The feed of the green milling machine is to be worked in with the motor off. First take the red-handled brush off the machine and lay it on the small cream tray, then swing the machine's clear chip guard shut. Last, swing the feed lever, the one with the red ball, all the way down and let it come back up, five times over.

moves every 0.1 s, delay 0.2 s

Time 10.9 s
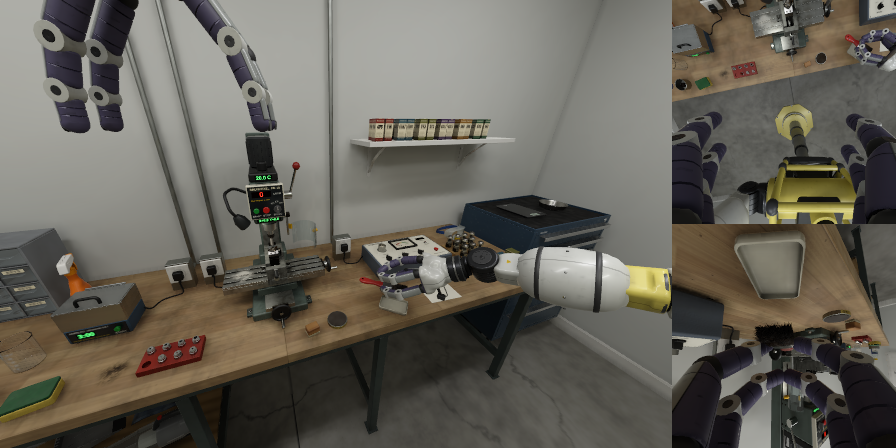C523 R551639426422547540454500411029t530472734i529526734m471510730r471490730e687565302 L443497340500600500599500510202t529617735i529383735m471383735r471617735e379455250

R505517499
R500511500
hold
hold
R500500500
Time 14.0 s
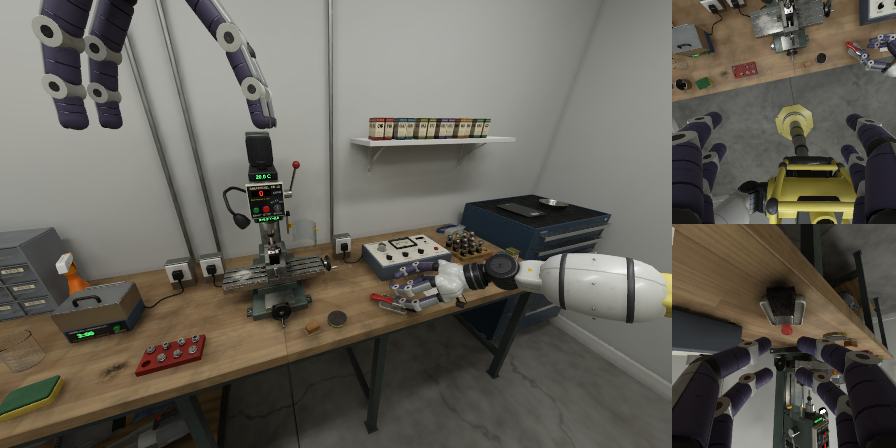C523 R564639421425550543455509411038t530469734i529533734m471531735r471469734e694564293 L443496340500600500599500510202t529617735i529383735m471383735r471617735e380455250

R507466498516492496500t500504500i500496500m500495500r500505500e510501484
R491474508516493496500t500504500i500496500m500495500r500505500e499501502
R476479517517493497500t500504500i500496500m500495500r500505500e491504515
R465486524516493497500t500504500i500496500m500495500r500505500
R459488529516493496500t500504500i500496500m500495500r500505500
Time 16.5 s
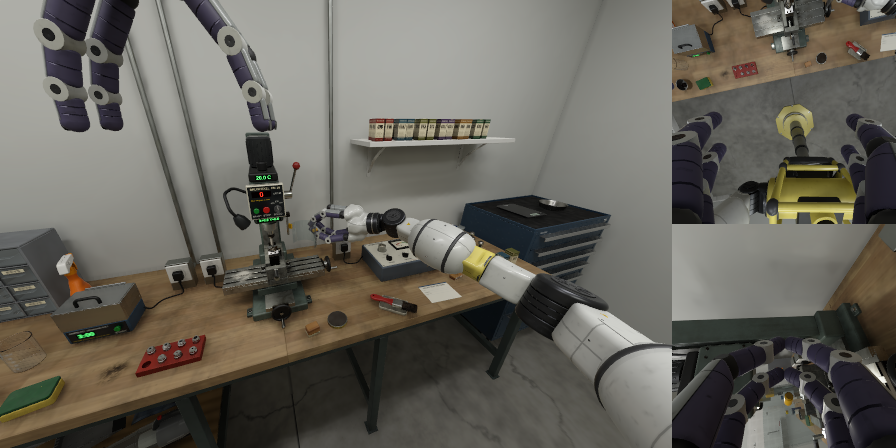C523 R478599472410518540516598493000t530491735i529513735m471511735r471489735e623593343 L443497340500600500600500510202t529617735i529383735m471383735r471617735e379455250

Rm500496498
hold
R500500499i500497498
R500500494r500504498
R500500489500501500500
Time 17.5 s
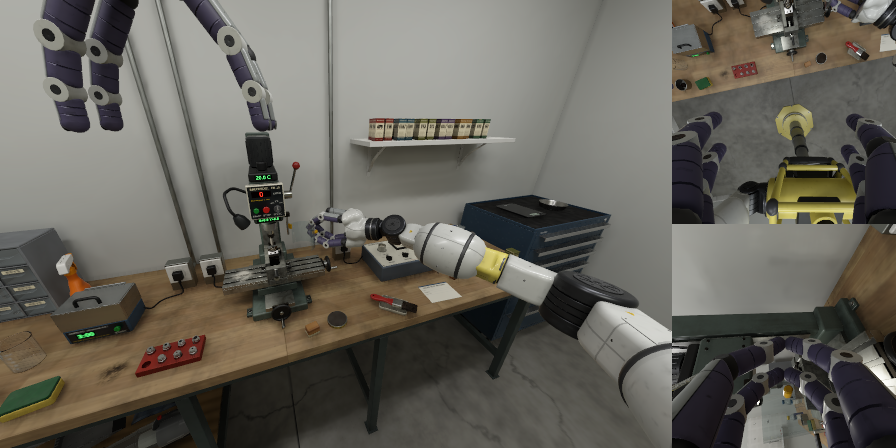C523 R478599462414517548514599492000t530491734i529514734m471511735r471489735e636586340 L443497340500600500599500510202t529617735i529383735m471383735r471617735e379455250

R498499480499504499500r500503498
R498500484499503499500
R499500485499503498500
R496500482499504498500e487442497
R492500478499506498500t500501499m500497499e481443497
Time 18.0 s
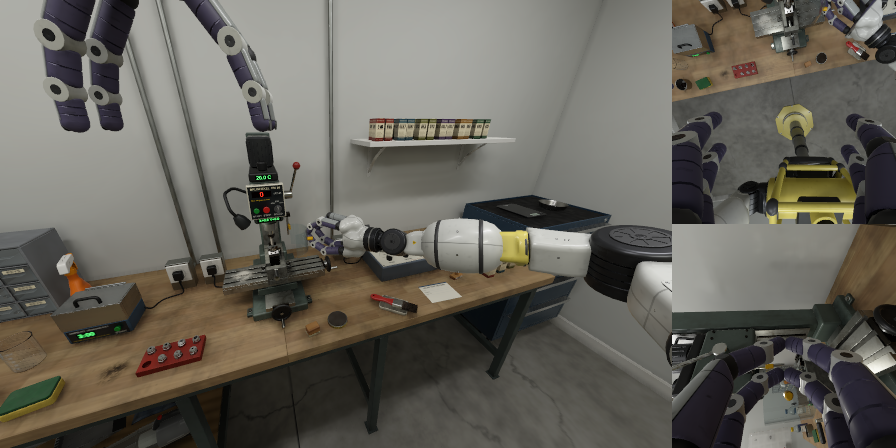C523 R479599451419515556512599491000t530491734i529514734m471511734r471489734e640555338 L443497340500600500600500510202t529617735i529383735m471383735r471617735e379455250

R488501475498507498500e475445497
R482500475498508498500e466446498
R478500476499509498500m500497498e459452499
R473500478499509498500t500502499r500503499e458466502
R469501481499509498500e457478504
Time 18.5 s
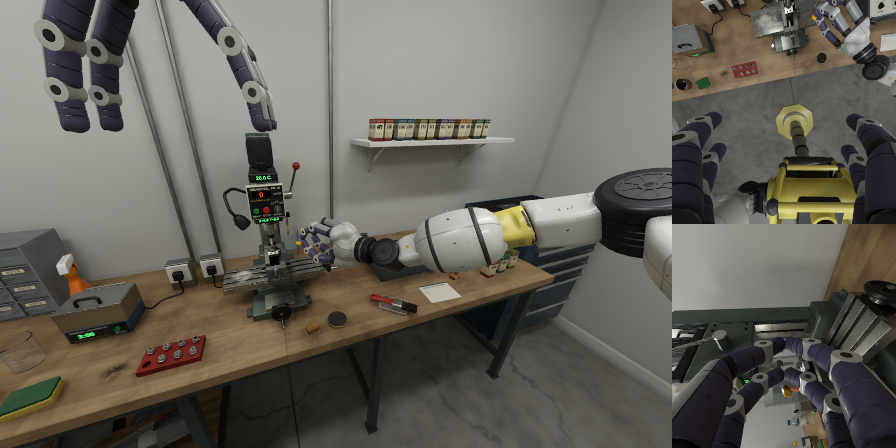C523 R473599439428515567511599489000t530491734i529513734m471511734r471489734e627530337 L443497340500600500599500510202t529617735i529383735m471383735r471617735e379455250

R467500487499509498500e458488506
R466500491500508498500m500497499e457492506
R466500495500507499500e455492505
R471500499500507500500e458494504
R478499501500505500500e468496502
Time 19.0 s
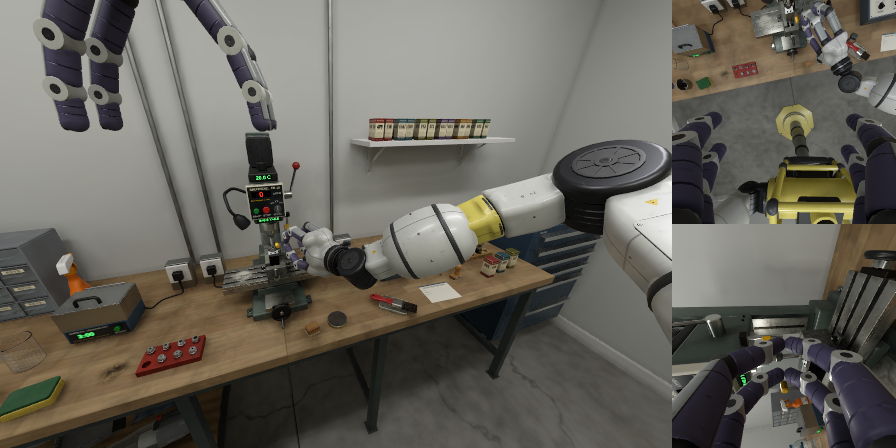C523 R458599434439517578511599487000t530491734i529513734m471511734r471489734e605524340 L443497340500600500599500510202t529617735i529383735m471383735r471617735e380455250

R484499502500503500500e478498501
R488500503500503500500e483500501
R490500503
R494500501500501500500m500497499
hold
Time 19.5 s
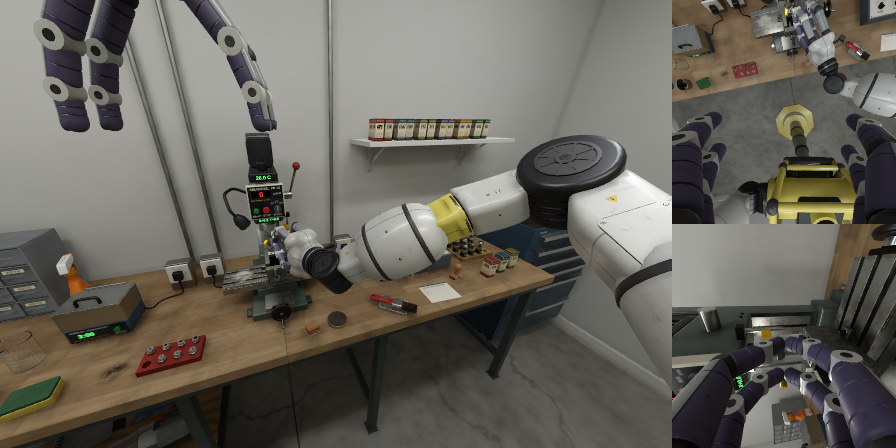C523 R450600435445517582510599486000t530491734i529513734m471511734r471489734e593523341 L443497340500600500600500510202t529617735i529383735m471383735r471617735e380455250

Rr500502499
hold
R501499499499500500500
R506496495498500501500
R513493489498501502500
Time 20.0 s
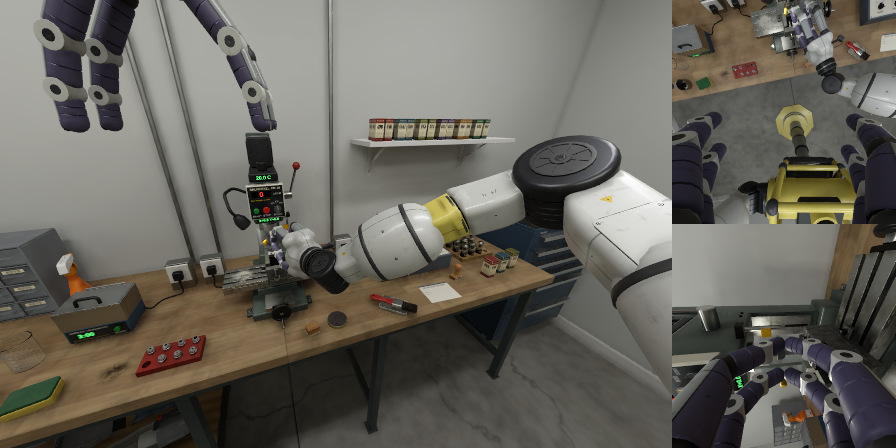C523 R450599435445517582509598485000t530491734i529513734m471511734r471489734e593523341 L443497340500600500599500510202t529617735i529383735m471383735r471617735e379455250

R523489482496501504500
R531484477494501506500
R537478475493502508500
R534472477491502510500e546485484
R526466486489502512500e540484483
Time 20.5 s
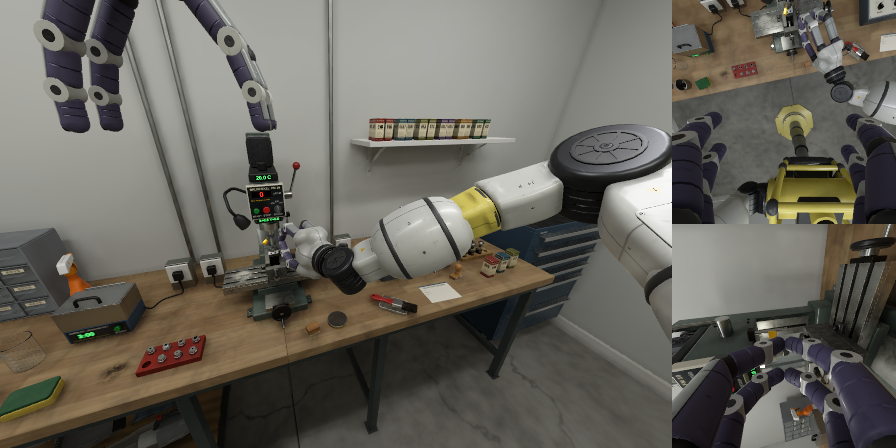C523 R463592425446519582500597477000t530491734i529513734m471511734r471489734e609518337 L443497340500600500600500510202t529617735i529383735m471383735r471617735e379455250

R516462498488503513500e530485484
R507460507487503513500e521487487
R503460511487503513500e516487488
R502457513488503514500e512487489
R502460511488503514500e509488490
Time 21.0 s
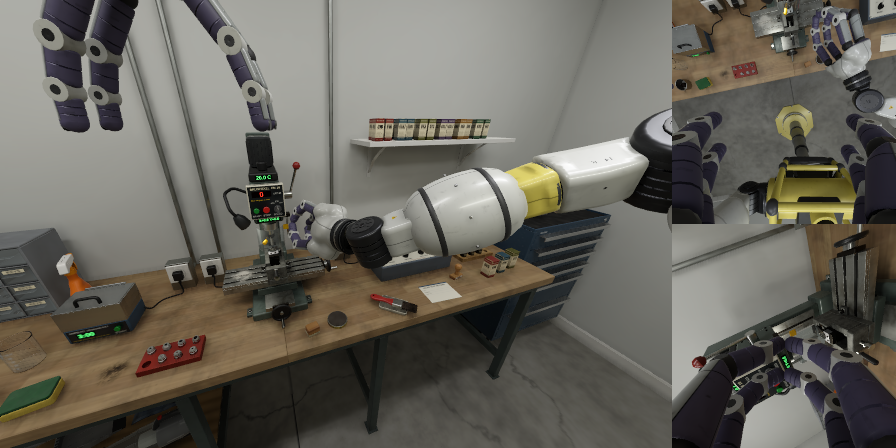C523 R471572423445524580475587457000t530491734i529513734m471511734r471489734e625510329 L443497340500600500599500510202t529617735i529383735m471383735r471617735e379455250

R502459512488503514500
R502460512488503513500
R502461512489503513500
R502459511489503513500
R502460512488503513500e501485489
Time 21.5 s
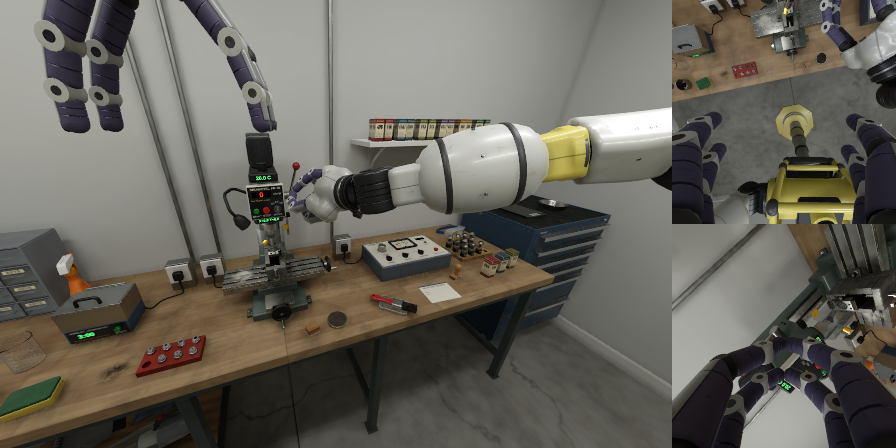C523 R472550430443528577452565441000t530491734i529513734m471511734r471489734e628503323 L443497340500600500599500510202t529617735i529383735m471383735r471617735e379455250

R502459512488503513500e499484489
R502461511489503513500e498486490
R502461512489503513500
R501461513489503513500
R497463515488503514500
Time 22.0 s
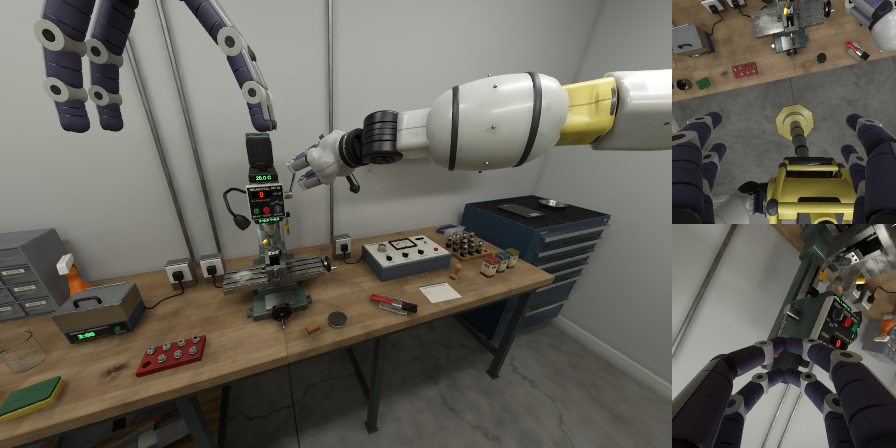C523 R473526437439531573434532432000t530491734i529513734m471511734r471489734e627495318 L443497340500600500599500510202t529617735i529383735m471383735r471617735e379455250

R490472520489503513500
R484481525490503512500e478505512
R482491526492503510500
R485498522495503507500
R491506518498502504500
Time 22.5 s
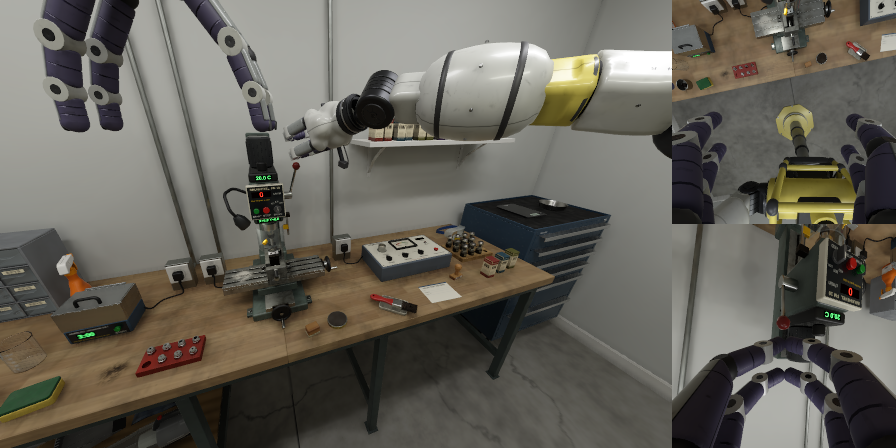C523 R467515447436532569428504431000t530491734i529513734m471511734r471489734e618496322 L443497340500600500599500510202t529617735i529383735m471383735r471617735e380455250

R495510514
R497513511
R498511508
R499506504501500501500
hold
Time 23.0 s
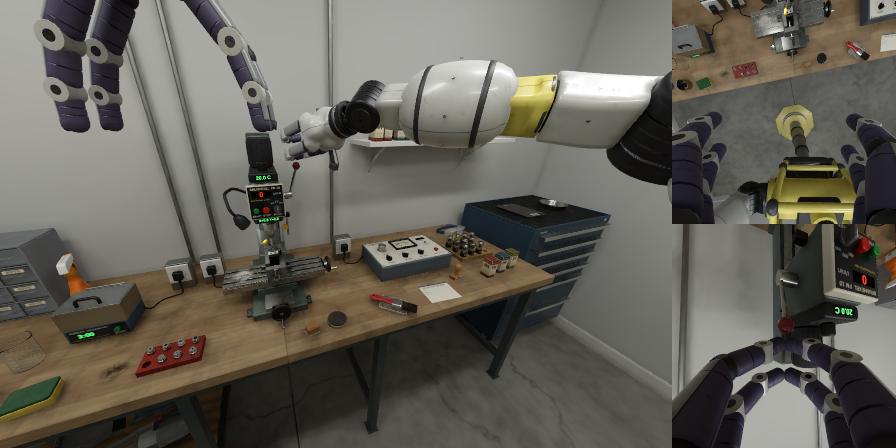C523 R463519454436532570427500432000t530491734i529513734m471511734r471489734e613501326 L443497340500600500600500510202t529617735i529383735m471383735r471617735e379455250

hold
hold
R500502497e500495497
R502504494
R504507487i500498499
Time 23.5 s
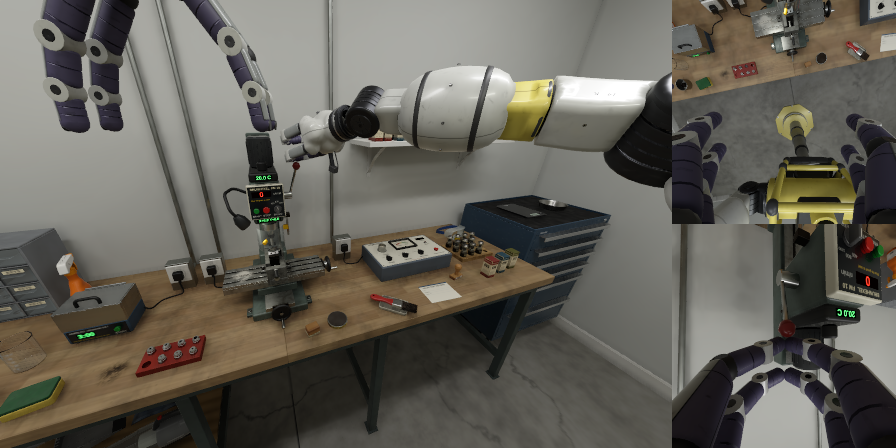C523 R463520454435531570427500432000t530491734i529513734m471511734r471489734e613500326 L443497340500600500599500510202t529617735i529383735m471383735r471617735e379455250

R507512481
R509520475t500508497i500488495m500487495r500512495
R509528471t500513494i500480491m500479491r500520491
R509538472t500516492i500476489m500475488r500524488e524512500
R508545475t500517492i500475488m500474487r500527487e523521505
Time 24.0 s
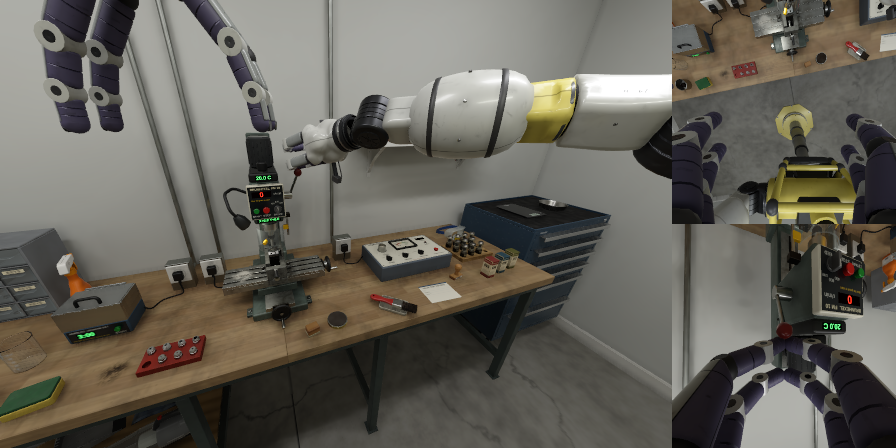C523 R467528443436530571426500433000t529492734i529512733m471510734r471489734e622500323 L443497340500600500599500510202t529617735i529383735m471383735r471617735e379455250

R506551480t500518491i500474487m500473486r500528486e520529511
R503553488e514533514
R500550496r500528487
R498546501t500517492i500473488m500472487
R498537505
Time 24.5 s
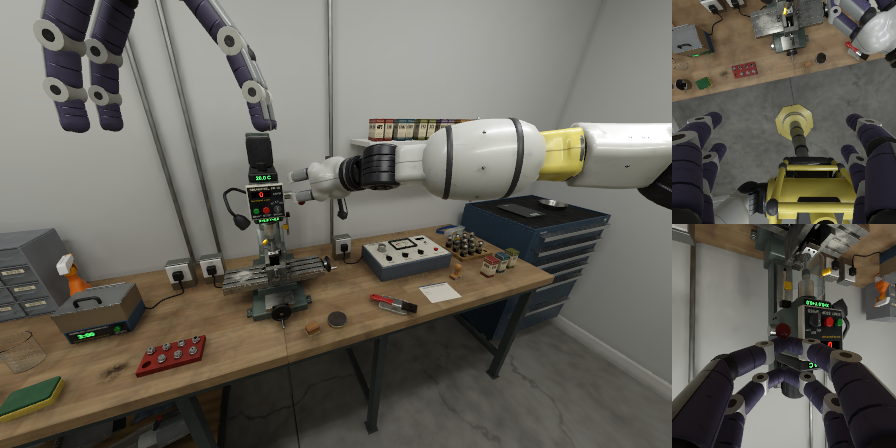C523 R470553434436530571426501433000t529493733i529512733m471509734r471490733e632515329 L443497340500600500600500510202t529617735i529383735m471383735r471617735e379455250

R497529506i500473487m500471486r500529486
R498519506t500518492
R498511504
R499503501
R500497499t501513494i500481491m500479490r500521490
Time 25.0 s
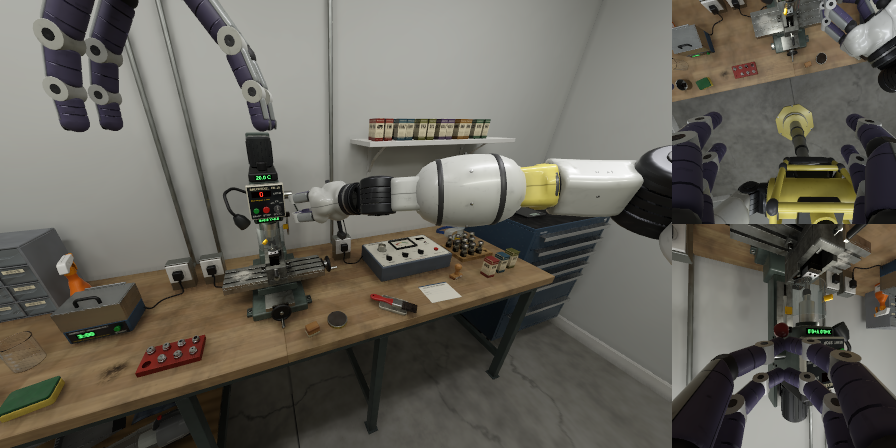C523 R469565436436530570426501432000t529492734i529512734m471509734r471490734e632525333 L443497340500600500600500510202t529617735i529383735m471383735r471617735e379455250

R500489496t501507497i500490496m500488495r500513495
R501480495t501500499i500498499m500497498r500504498e498480492
R501470496t500499499i500499499m500498498r500503498e497471488
R500461498i500499499r500502498e495466485
R499455504
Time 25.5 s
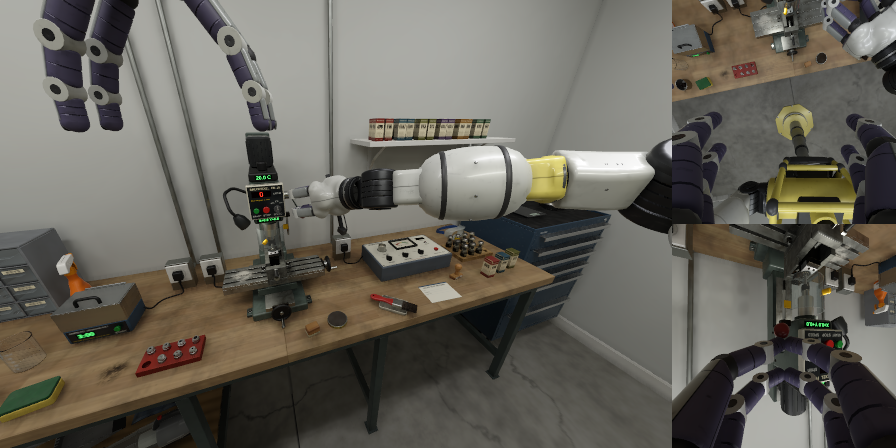C523 R470557434435530570427500432000t529491734i529513734m471511734r471489734e632518330 L443497340500600500599500510202t529617735i529383735m471383735r471617735e379455250

R497453510t500508497i500489496m500488495r500512495
R494452518t500515493i500479490m500478489r500522489
R491453524t500515492i500478489m500477488r500523488
R491463527t500517492i500476488m500474487r500526487
R491469529i500476488m500474487r500526487e473487499
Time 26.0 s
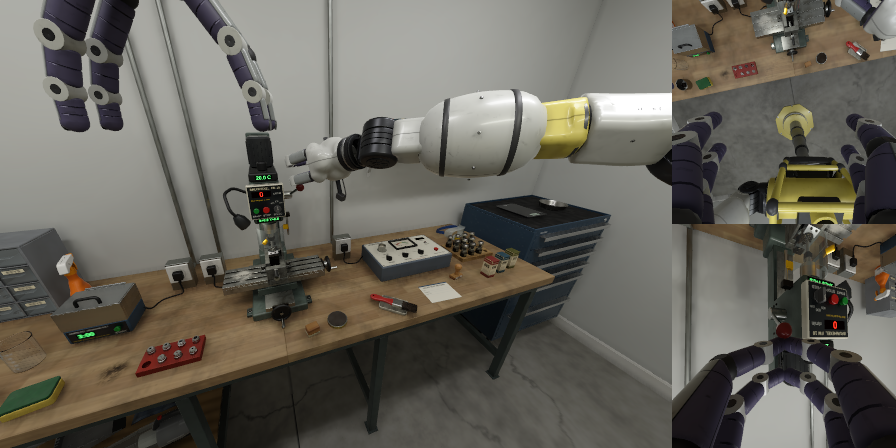C523 R467531441435531569427500432000t529492733i529511733m471510733r471490733e624500323 L443497340500600500600500510202t529617735i529383735m471383735r471617735e379455250

R493479527t501517492i500475488m500473487r500527487e477496504
R494485522e483502507
R496492516t500518492
R498496510m500472487
R500501502i500474488r500528487
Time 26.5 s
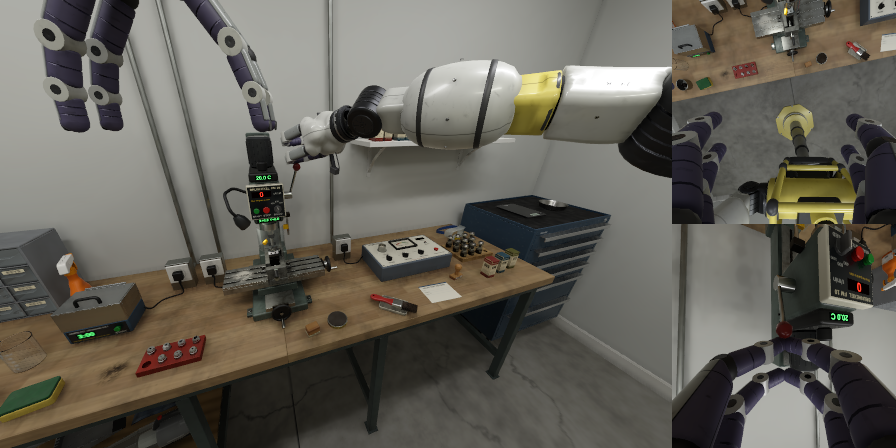C523 R463520453435532569427500432000t529492733i529511733m471510733r471490733e613498325 L443497340500600500600500510202t529617735i529383735m471383735r471617735e379455250

R502503495
R505507487
R507513481m500471486r500529486e513492490
R509521476t501516493i500476489m500474488r500526488
R509529473t501517492i500474488m500472487r500527487
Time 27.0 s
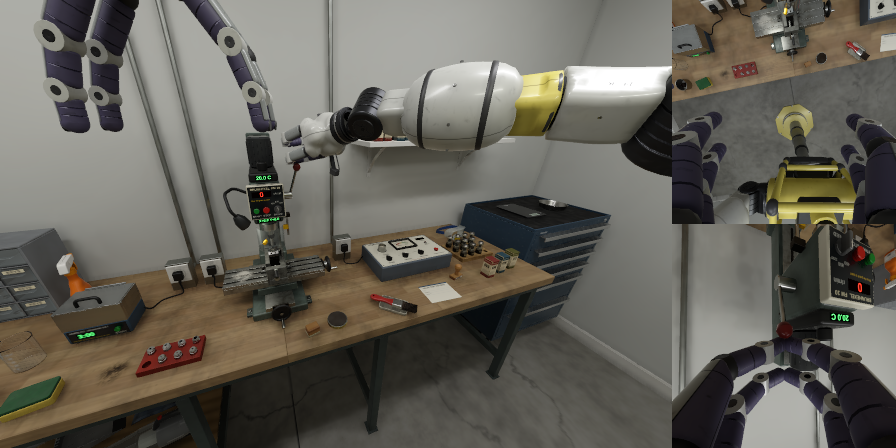C523 R465522449435530570426500432000t529493733i529512733m471510734r471490734e616496322 L443497340500600500599500510202t529617735i529383735m471383735r471617735e379455250

R509539472t500518491i500473487m500471486r500529486
R508546475
R506552481
R504553488
R501550495e509533516
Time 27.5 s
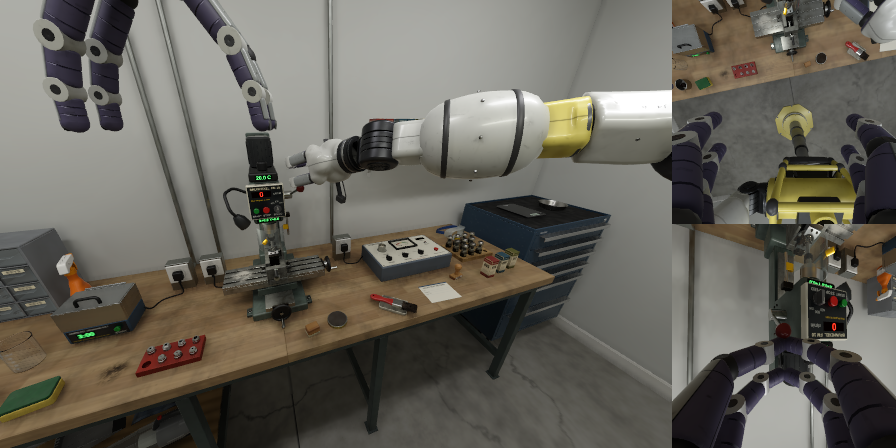C523 R470542435436530571426501433000t529493733i529512734m471509734r471490734e629506325 L443497340500600500599500510202t529617735i529383735m471383735r471617735e379455250

R499546501t501518492e504530515
R497537505e500526513
R497529507
R498520506
R499511504
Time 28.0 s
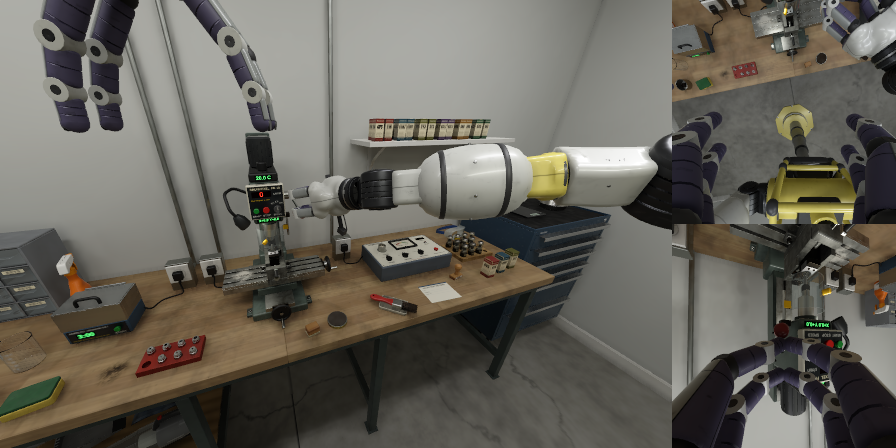C523 R469563435436530570426501432000t529493734i529512734m471509734r471490734e632521332 L443497340500600500599500510202t529617735i529383735m471383735r471617735e379455250

R500503501
R501498498t501512494i500480491m500479490r500521490
R502489496t501506496i500489495m500487494r500513494
R502480495t501500499i500498499m500496498r500504498
R502469496t500499499i500499499m500497498r500503498
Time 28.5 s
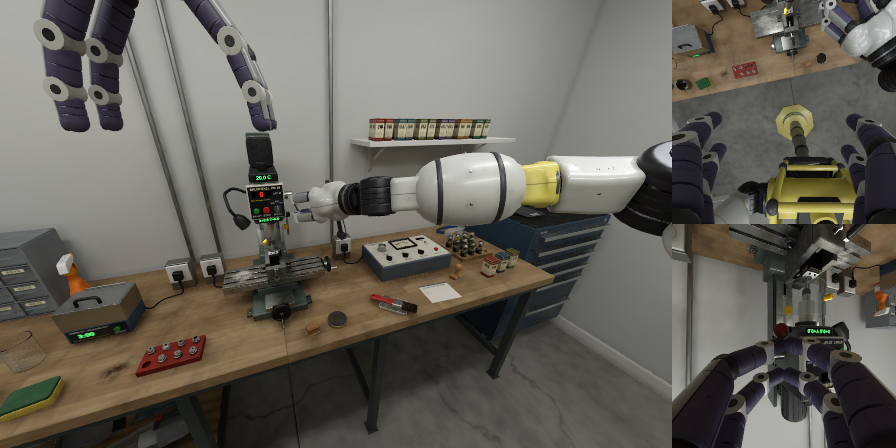C523 R469563435435530570427500432000t529492734i529512734m471510734r471490734e632522332 L443497340500600500600500510202t529617735i529383735m471383735r471617735e379455250

R501462499m500497498r500503498e494465484
R499456504i500499499m500497498e489459482
R496453510t501507496i500489495m500488494r500512494e484459482
R493451518t501515493i500479490m500478489r500522489
R492456523t501517492i500475488m500474486r500526486
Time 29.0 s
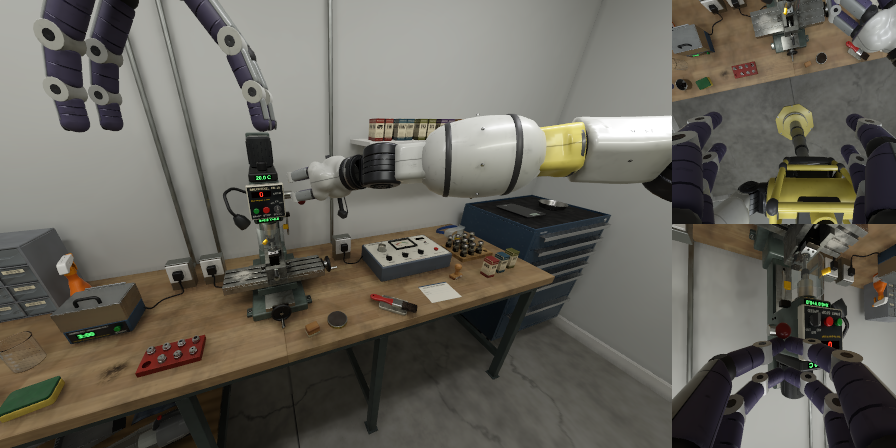C523 R469541436435530570427500432000t529490733i529512733m471511734r471489734e628504324 L443497340500600500599500510202t529617735i529383735m471383735r471617735e379455250

R491461527m500474487r500526487
R491468529t500517492m500473487r500526487
R492478526i500475488r500527487
R493486523
R496492517t500517492m500473487
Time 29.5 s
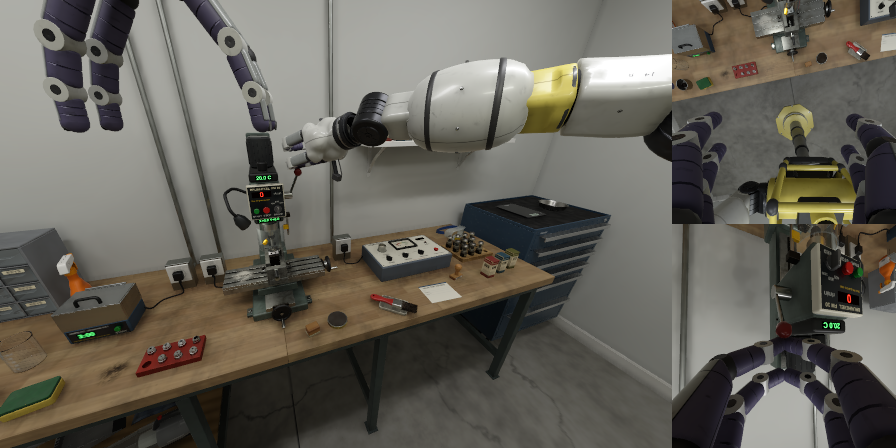C523 R464522449435532569427500431000t529492732i529511732m471510733r471490733e614494322 L443497340500600500600500510202t529617735i529383735m471383735r471617735e379455250

R498496510m500472487
R500500502t500518492i500474488r500528487
R502503495e501492494
R504508488i500474488
R507513481t500518492i500473488m500471486r500529486
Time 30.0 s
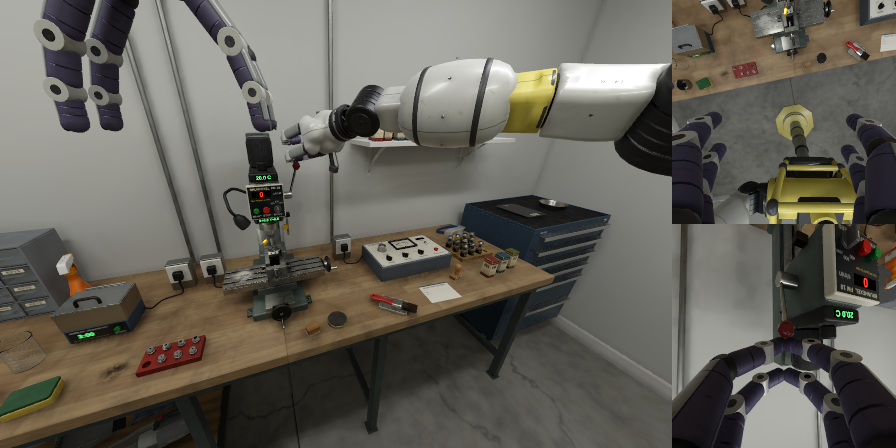C523 R463520453435531570427500432000t529493733i529512733m471509734r471490734e612495323 L443497340500600500599500510202t529617735i529383735m471383735r471617735e379455250

R509521475
R510529472
R509538472
R508545475
R506552481e522532514
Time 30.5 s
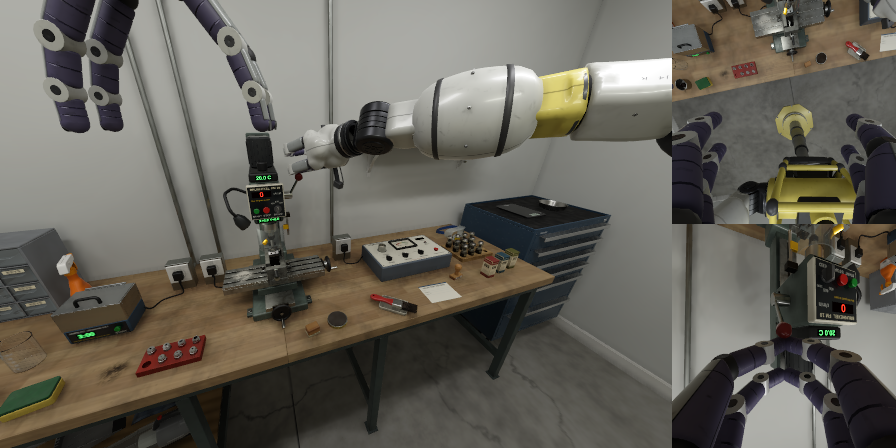C523 R468532440436530571426501433000t529493733i529512734m471509734r471490734e623496321 L443497340500600500599500510202t529617735i529383735m471383735r471617735e379455250

R504552488e516535516
R501551495e510536518
R499545502e505533517
R497538505e501528515
R497530507e499523512
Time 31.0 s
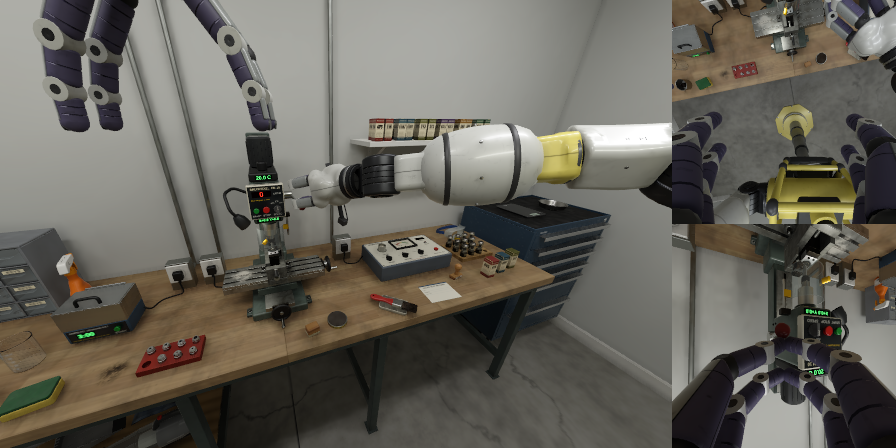C523 R470557434436530570426501433000t529493733i529512734m471509734r471490734e631514328 L443497340500600500600500510202t529617735i529383735m471383735r471617735e379455250

R498519506
R499512504
hold
R500504501t501512494i500481491m500479490r500521490
Rt501506497i500489496m500487495r500513495
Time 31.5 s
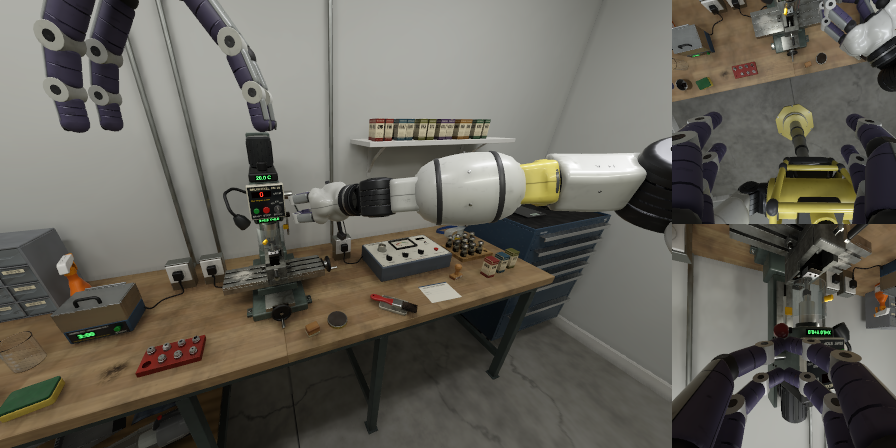C523 R469565436435530570427501432000t529493734i529512734m471509734r471490734e631521332 L443497340500600500600500510202t529617735i529383735m471383735r471617735e379455250

Rt501500499i500498499m500496498r500504498
Rt501499500i500499500m500497499r500503499
R500501500t501500499i500499499m500497498r500503498
R501496499t501504498i500495497m500493496r500507496
R501488497t501511494i500484492m500483491r500517491
R502480496t501518491i500475488m500473486r500527486
R502470496t500515492i500480490m500478488r500522488
R501462498t500508496i500489495m500486493r500514493e494466484
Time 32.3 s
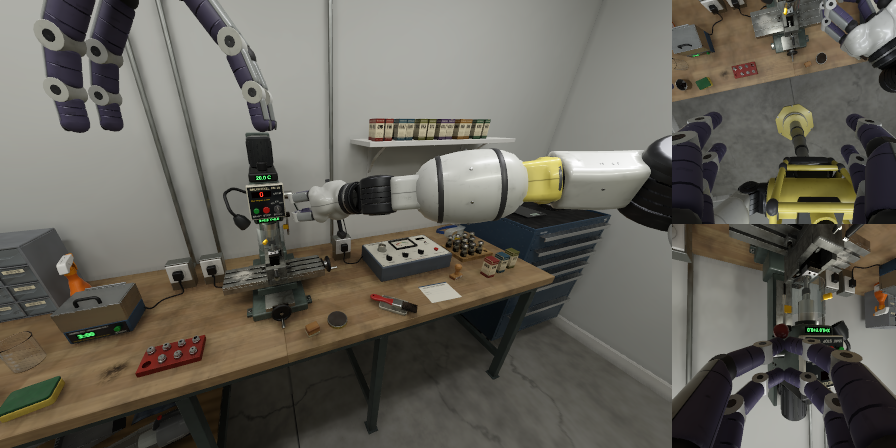C523 R469562434435530570427500432000t529491733i529511733m471510733r471490733e632518330 L443497340500600500600500510202t529617735i529383735m471383735r471617735e379455250

R498455504t500502499i500497499m500495498r500505498e488459481
R496452510t501498500i500503501m500501500r500499500e482458480
R494451518e475459481
R492456524
R491461528t500507497i500490496m500489495r500511495
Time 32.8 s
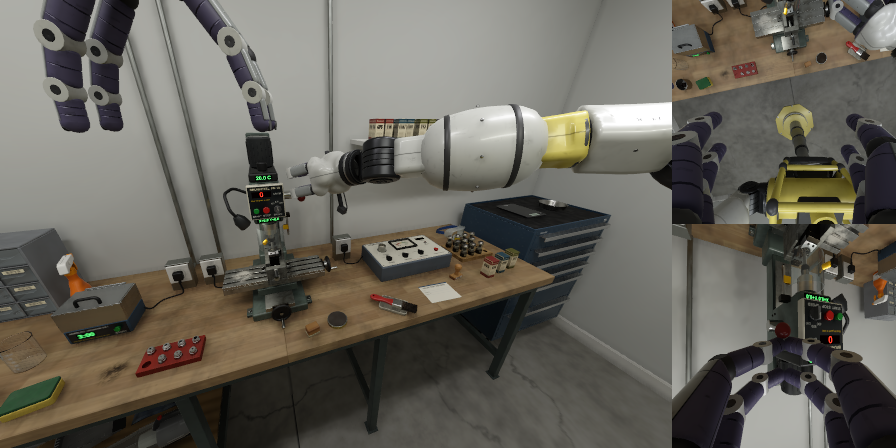C523 R469539437435531570427500432000t529489733i529513733m471511734r471489733e625498321 L443497340500600500599500510202t529617735i529383735m471383735r471617735e379455250

R491469528t500515494i500479491m500477490r500522490
R492477527t500518492i500474488m500472487r500527487
R494487523t500517493
R496493517t500498502i500501502m500502502r500498502
R498496510i500500502m500501502r500499502
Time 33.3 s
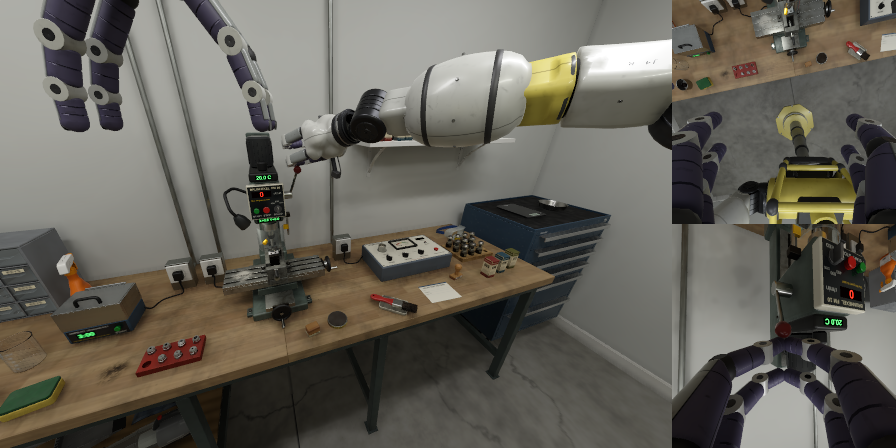C523 R464521450435532569427500431000t529492732i529511733m471509733r471490733e612492321 L443497340500600500600500510202t529617735i529383735m471383735r471617735e379455250

R500500502i500499501r500501501
R503503496t500502499i500496498m500496498r500504498e501491493
R505508488t500510495i500485493m500484492r500515493e506488489
R506513481t500517492i500475488m500475487r500524488e515496493
R509521475t500518491i500473486m500473486r500526486e524507499
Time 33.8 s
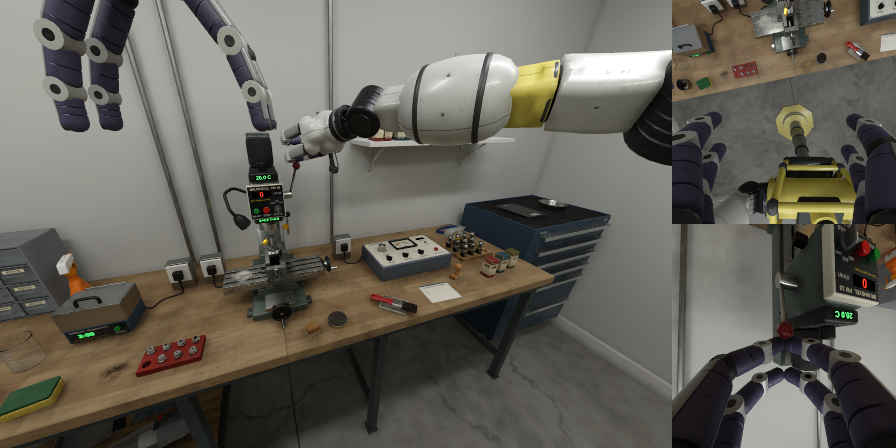C523 R464520452435531570427500432000t529490734i529512734m471511734r471489734e611491320 L443497340500600500599500510202t529617735i529383735m471383735r471617735e379455250

R510528473t500518492m500473487r500526487e528513502
R510538472
R508545475
R506551481
R504554488
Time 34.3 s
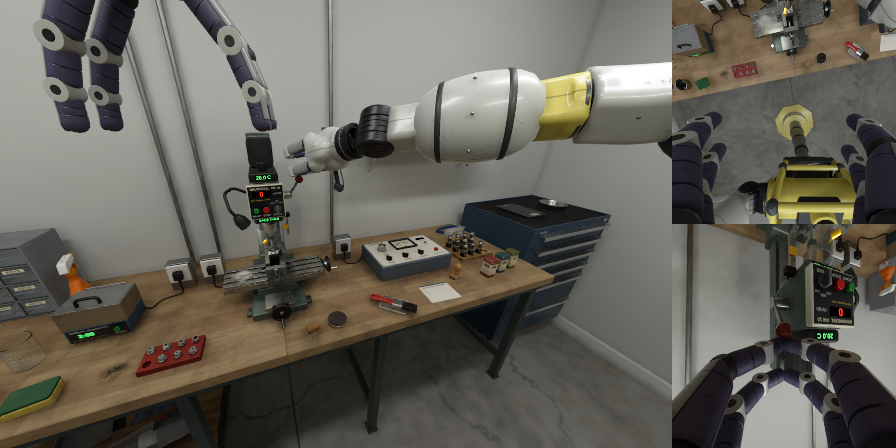C523 R468534438436530571426501433000t529492733i529511734m471509733r471490733e626500322 L443497340500600500600500510202t529617735i529383735m471383735r471617735e379455250

R501551495e511535517
R499545501i500473487e505532516
R497539504e501528514
R497529507e499522511
R498519506
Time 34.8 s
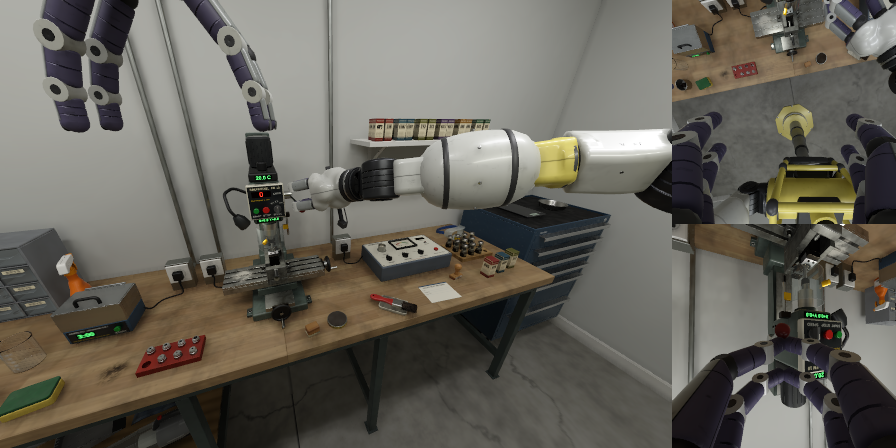C523 R470559434436531570426501433000t529492733i529511734m471509733r471490733e631517330 L443497340500600500599500510202t529617735i529383735m471383735r471617735e379455250

R498511503
R499503500
R500497498t500512494i500481491m500481491r500518491
R501489496t500505497i500490495m500490495r500510496
R501481495t500499499i500499499m500498499r500501499
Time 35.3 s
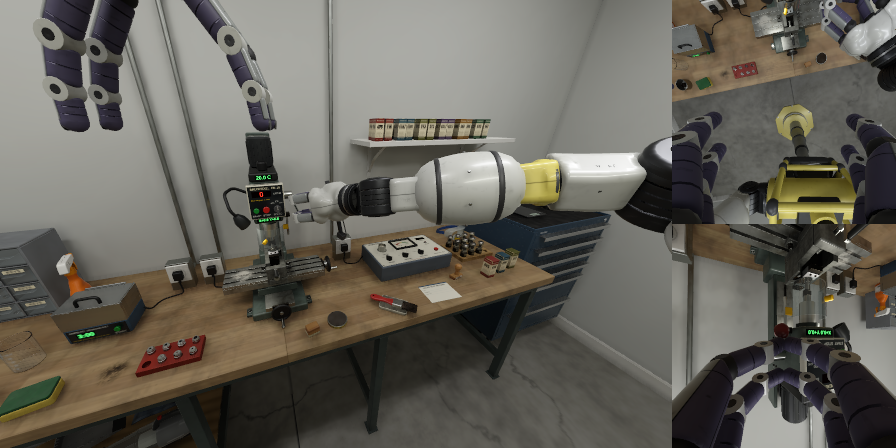C523 R469564435435530570427501432000t529492733i529511734m471509733r471490733e631520332 L443497340500600500600500510202t529617735i529383735m471383735r471617735e379455250

R501470496t501499500i500500499m500500499r500500499
R501462499t501499500
R499454504t501503499i500495498m500495498r500505498e489460481
R496452510t500510495i500484493m500484493r500516493e482457480
R493453518t500517491i500475487m500475487r500525487e475459482
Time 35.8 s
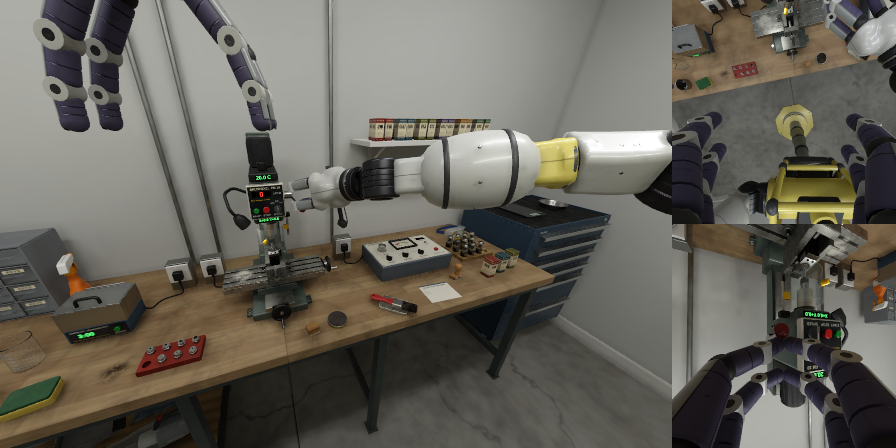C523 R470547434435530570427500432000t529489733i529512733m471511733r471488733e630507325 L443497340500600500599500510202t529617735i529383735m471383735r471617735e379455250

R492456523t500517492i500476488r500525488e470464485
R491461527m500475487e469474490
R491469529t500517493i500476489m500475488
R493478527r500525488
R494485524i500475488
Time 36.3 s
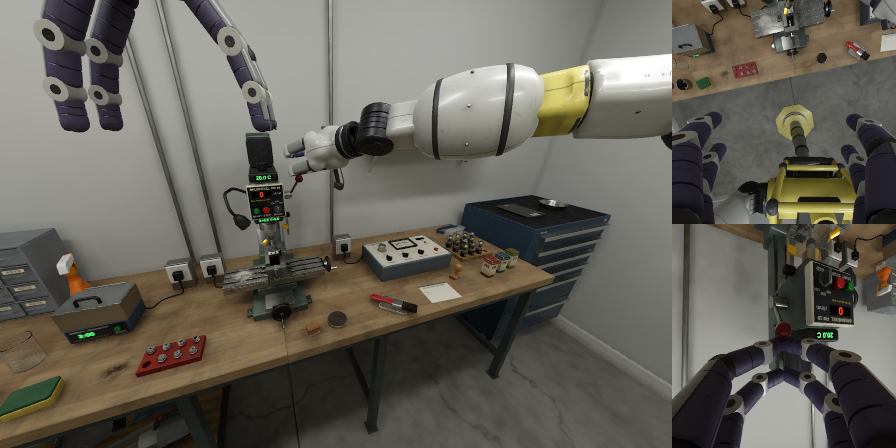C523 R466526445435531569427500431000t529491733i529510732m471509732r471490732e615491319 L443497340500600500599500510202t529617735i529383735m471383735r471617735e379455250

R496492516
R498497510t500517492
R501500502i500474488m500474488r500526489e497495497
R503503496
R505507488r500526488
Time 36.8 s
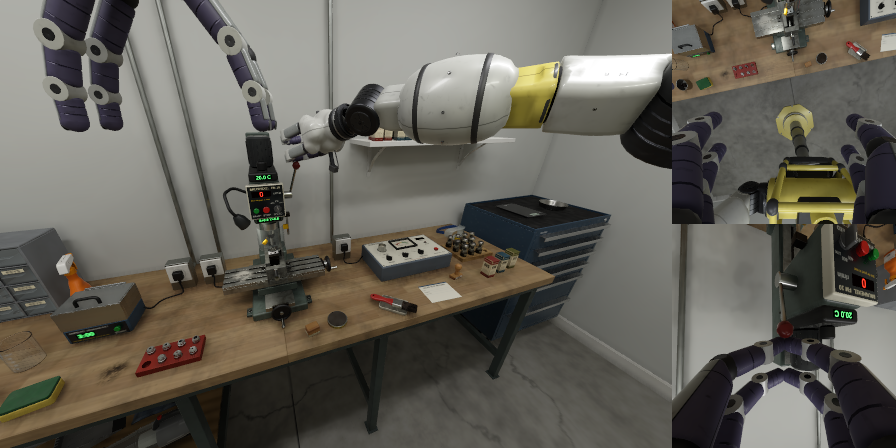C523 R463520454435532569427500432000t529492733i529511733m471509733r471490732e610494322 L443497340500600500600500510202t529617735i529383735m471383735r471617735e379455250

R506513481
R508521476
R509529472
R510540471
R508546476
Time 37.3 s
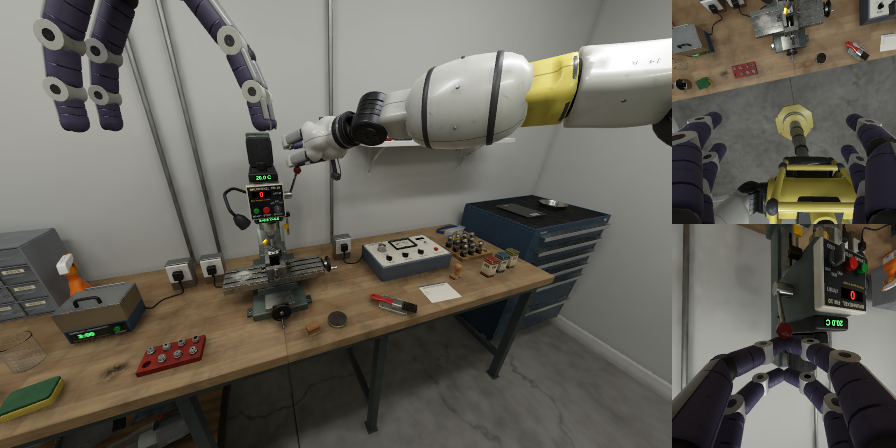C523 R466526445436530570426501432000t529491733i529511733m471509733r471490733e618491318 L443497340500600500599500510202t529617735i529383735m471383735r471617735e379455250

R506551482
R503553488e518537519
R501550495e511536519
R499546501e506535518
R498538505e502530515
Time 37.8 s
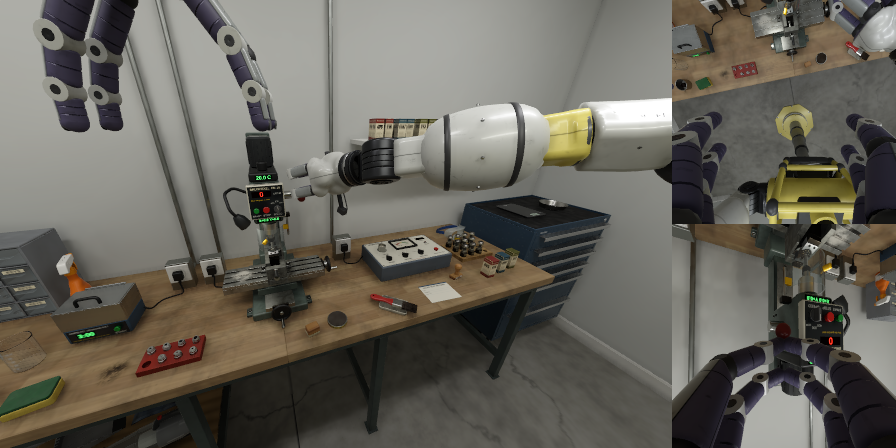C523 R470550433436531571426501433000t529491733i529511733m471509733r471490733e630509326 L443497340500600500600500510202t529617735i529383735m471383735r471617735e379455250

R497530507e500523512
R498519505
R498510503
R499503500
R500497499t501515493i500478489m500477489r500522489
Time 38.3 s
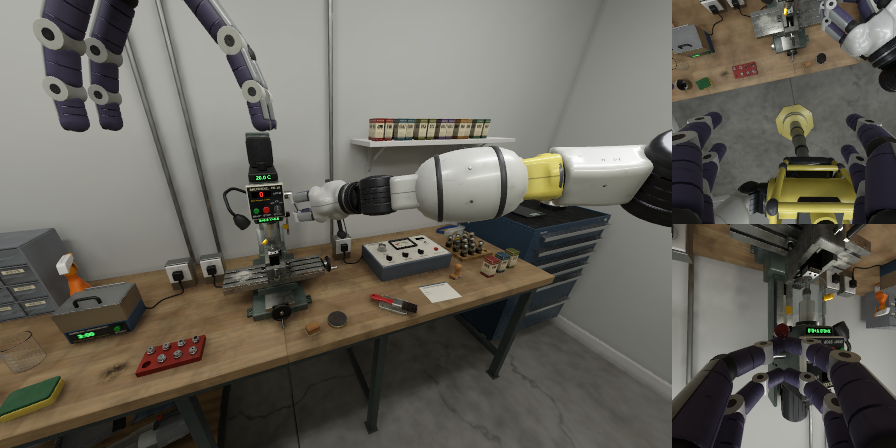C523 R469565435435530570427501432000t529491733i529511733m471509733r471490733e630519331 L443497340500600500599500510202t529617735i529383735m471383735r471617735e379455250

R501489496t501509496i500486494m500486494r500514494
R501480495t500503498i500495497m500494497r500505497
R501469496t500499500i500501500m500500499r500500499
R500461498r500500499
R498455504t500499500e488459480
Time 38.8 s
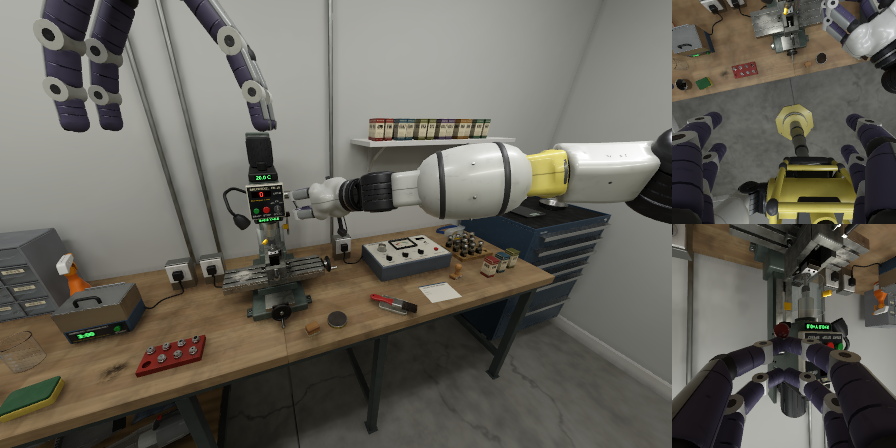C523 R470559434435530570427500432000t529490733i529511733m471510734r471489733e631513328 L443497340500600500599500510202t529617735i529383735m471383735r471617735e379455250

R496453510t500503498i500495498m500494498r500505498e481456478
R494451518t500511495i500484493m500484493r500515493
R492455523t500517491i500475487m500475487r500525487
R491461527t500517492i500476488r500525488e470478492
R491468529i500476488m500476488e478498505
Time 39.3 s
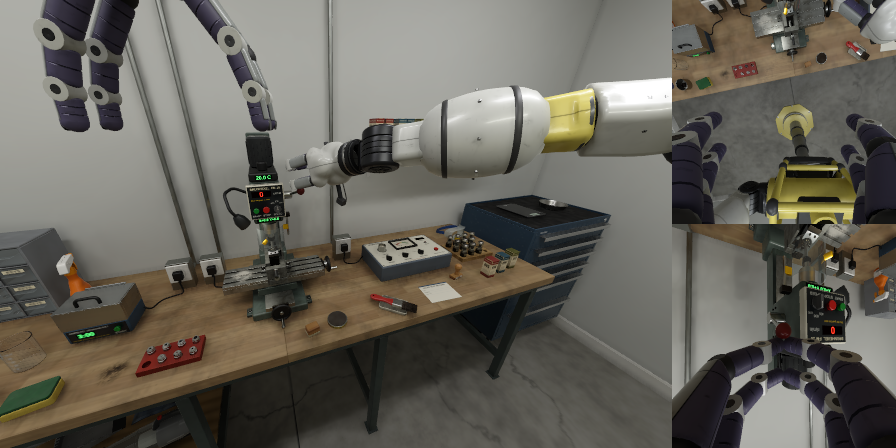C523 R468534439435531569427500432000t529490733i529511733m471509733r471489733e620491318 L443497340500600500599500510202t529617735i529383735m471383735r471617735e379455250

R493479527
R495487524t501517492m500475488r500525488
R496492516i500475488
R498496510
R500499506
